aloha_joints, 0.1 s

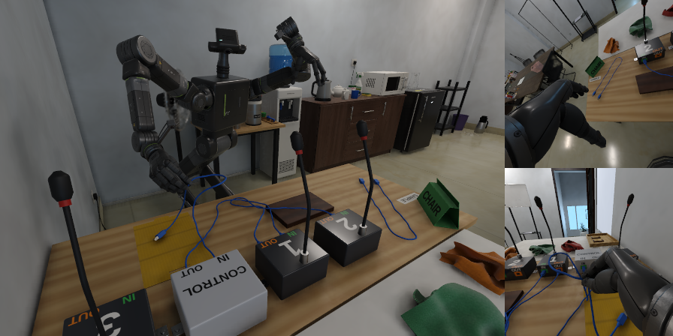R joints -3 129 -57 109 116 47 56, 411 -600 931, 70 25 -66, 59 -73 35, 0, tips 15 41 125, 22 49 125, 4 51 126, -12 47 121, -28 49 110. L joints 116 7 -62 81 67 -111 65, 503 -24 1174, 0 0 -100, -100 0 0, 96, tips 15 12 123, 21 -106 124, 4 -106 125, -13 -107 122, -28 -104 102. Torso joints 216. Base. Camera 950 -1025 1269, -53 74 -40, 81 58 0
[2.028, 0.121, -1.090, 1.411, 1.171, -1.933, 1.140, 1.00, 0.015, 0.012, 0.123, 0.021, -0.106, 0.124, 0.004, -0.106, 0.125, -0.013, -0.107, 0.122, -0.028, -0.104, 0.102, -0.058, 2.255, -0.986, 1.898, 2.029, 0.814, 0.979, 0.00, 0.015, 0.041, 0.125, 0.022, 0.049, 0.125, 0.004, 0.051, 0.126, -0.012, 0.047, 0.121, -0.028, 0.049, 0.110, 0.216, 0.000, 0.000, 0.000]

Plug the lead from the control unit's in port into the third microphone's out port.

[2.028, 0.121, -1.090, 1.411, 1.171, -1.934, 1.140, 1.00, 0.015, 0.012, 0.123, 0.021, -0.106, 0.124, 0.004, -0.106, 0.125, -0.013, -0.107, 0.122, -0.028, -0.104, 0.102, -0.133, 2.234, -0.906, 1.979, 2.199, 0.875, 0.694, 0.00, 0.017, 0.061, 0.117, 0.020, 0.039, 0.121, 0.004, 0.045, 0.123, -0.012, 0.048, 0.121, -0.028, 0.049, 0.110, 0.215, 0.000, 0.000, 0.000]
